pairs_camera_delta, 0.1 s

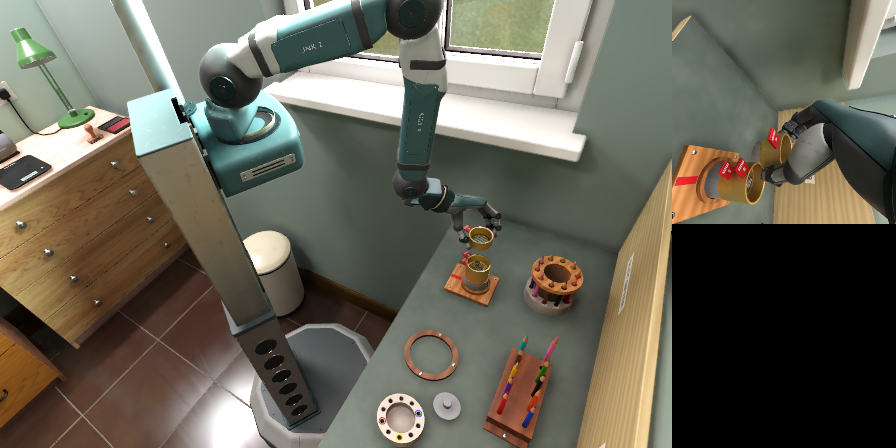R 351 30 932, 45 86 24, 87 -48 12, 49, tips 15 10 125, 21 74 125, 4 74 126. Base. Camera 850, -13 -71 -69

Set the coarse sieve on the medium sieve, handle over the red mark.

position x=-10 y=+26 z=-23 rotation rx=+0.5 ry=+2.8 rz=+2.8 grip=-15 thumb thumb_x=+0 thumb_y=+16 thumb_z=-1 index index_x=+0 index_y=-9 index_z=-1 middle middle_x=+0 middle_y=-6 middle_z=-1 | base forward=+0 left=+0 turn_left=+0.0
